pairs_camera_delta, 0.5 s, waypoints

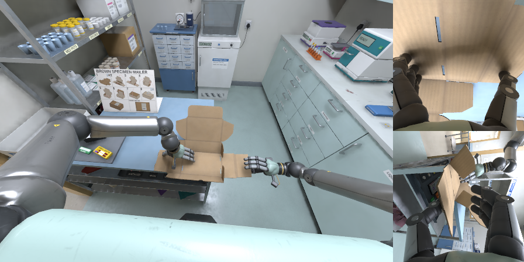R 266 187 693, -98 -2 21, -16 -63 -76, 50, tips 0 -35 145, 23 32 147, 0 32 147, -23 32 147. L -104 148 773, 4 44 90, -100 -6 7, 126, tips 0 89 136, 23 -90 136, 0 -84 140, -23 -83 140. Base. Head 5 52. Camera 1549, 0 -62 -79

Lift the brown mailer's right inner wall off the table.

R: position x=-42 y=-54 z=-60 rotation rx=-1.2 ry=+5.6 rz=-4.3 grip=-1 thumb thumb_x=+0 thumb_y=+1 thumb_z=+0 index index_x=+0 index_y=+0 index_z=+0 middle middle_x=+0 middle_y=+0 middle_z=+0 ring ring_x=+0 ring_y=+0 ring_z=+0 | L: position x=+0 y=+7 z=+7 rotation rx=+0.2 ry=+0.1 rz=+0.3 thumb thumb_x=+0 thumb_y=-14 thumb_z=+8 index index_x=+0 index_y=+10 index_z=+6 middle middle_x=+0 middle_y=+4 middle_z=+3 ring ring_x=+0 ring_y=+3 ring_z=+2 | base forward=+0 left=+0 turn_left=+0.0 | head pan=-0.2 tilt=-0.1
